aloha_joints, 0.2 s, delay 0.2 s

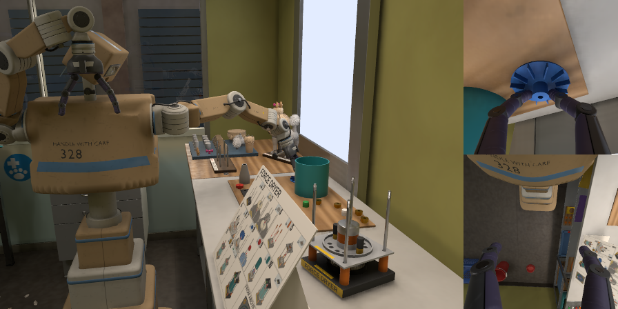R joints 153 -18 -126 47 52 108 -164, 280 45 425, 0 0 -100, 0 100 0, 126, tips 0 -74 146, 0 74 147. L joints 80 131 -140 44 -8 44 16, -186 833 34, 22 39 -90, -87 49 0, 25, tips 0 21 147, 0 -21 147. Torso joints 434. Base. Camera 1417 255 576, -95 16 -26, 17 99 -2
[1.388, 2.279, -2.436, 0.771, -0.148, 0.765, 0.282, 0.20, 0.000, 0.021, 0.147, 0.000, -0.021, 0.147, 2.665, -0.314, -2.190, 0.818, 0.907, 1.892, -2.868, 1.00, 0.000, -0.074, 0.146, 0.000, 0.074, 0.147, 0.434, 0.000, 0.000, 0.000]

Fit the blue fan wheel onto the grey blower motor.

[1.389, 2.279, -2.436, 0.771, -0.148, 0.765, 0.282, 0.06, 0.000, 0.011, 0.142, 0.000, -0.005, 0.141, 2.665, -0.314, -2.190, 0.818, 0.907, 1.892, -2.868, 1.00, 0.000, -0.074, 0.146, 0.000, 0.074, 0.147, 0.433, 0.000, 0.000, 0.000]
